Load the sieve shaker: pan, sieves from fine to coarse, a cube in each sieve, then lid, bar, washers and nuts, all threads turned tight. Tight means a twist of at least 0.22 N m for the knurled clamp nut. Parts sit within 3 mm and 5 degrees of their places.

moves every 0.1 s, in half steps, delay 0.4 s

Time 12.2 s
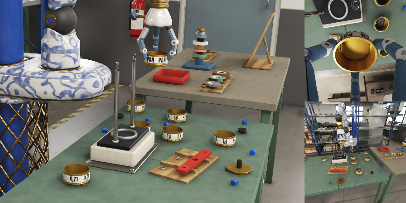C516 R505576652500600500582500557072t500456646i538522647m462522647e442478688

R474602494498490500500
R488610501500492500500
R495610505500494500500
R500612508500494500500
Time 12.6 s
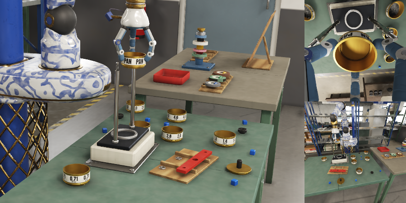C516 R490577643500600500580499561072t500456646i538522647m462522647e435477688

R502610508
R501606506498498500500e572546451
R501598506498498500500e567550454
R503572505e546542463
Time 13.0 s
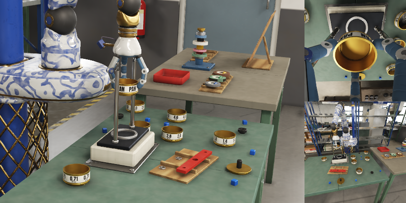C516 R484602642500600500575500566072t500456646i538522647m462522647e445480680

R500546502e528528474
R500520500e514514488
R500506502e503504497
hold
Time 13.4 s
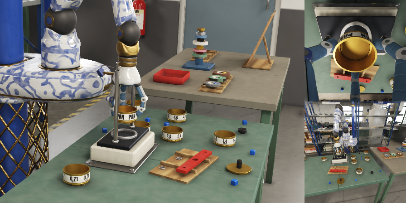C516 R485625643499600500573500568072t500456646i538522647m462522647e459490669

R500498500
R500500500
R498508500
R495516503
